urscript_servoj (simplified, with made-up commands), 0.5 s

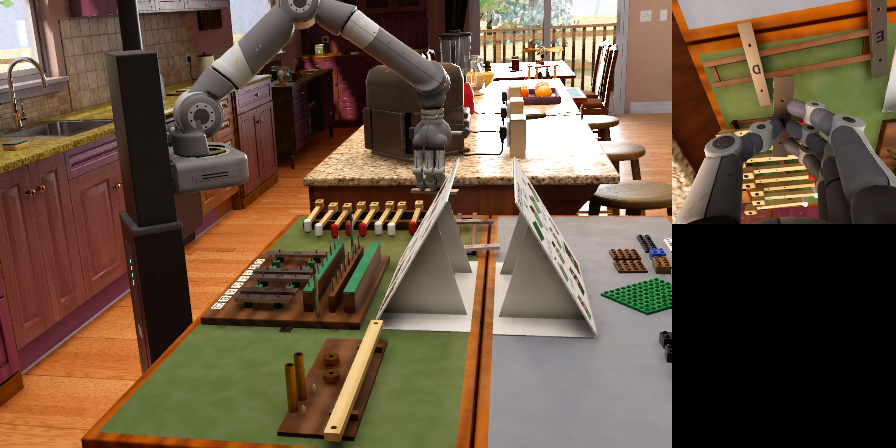R joints 7 43 -21 87 2 61 88, 640 -221 145, 1 0 -100, -74 -68 -1, 3, tips 0 -14 175, 30 13 177, 0 12 178, -30 12 178. Torso joints 788. Base. Camera -429 -1982 627, 38 88 -27, 91 -41 -6
servoj([0.1171, 0.7568, -0.3607, 1.5212, 0.0283, 1.0670, 1.5334])
rq_move(249)
set_thumb([0.000, -0.014, 0.175])
set_index([0.030, 0.013, 0.177])
set_middle([0.000, 0.012, 0.178])
set_ring([-0.030, 0.012, 0.178])
set_torso([0.788])
set_base([0.000, 0.000, 0.0000])

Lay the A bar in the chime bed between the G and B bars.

servoj([0.2125, 0.5508, -0.3987, 1.8218, 0.0250, 0.9588, 1.3607])
rq_move(255)
set_thumb([0.000, -0.004, 0.170])
set_index([0.030, 0.008, 0.176])
set_middle([0.000, 0.006, 0.176])
set_ring([-0.030, 0.007, 0.175])
set_base([0.000, 0.000, 0.0002])
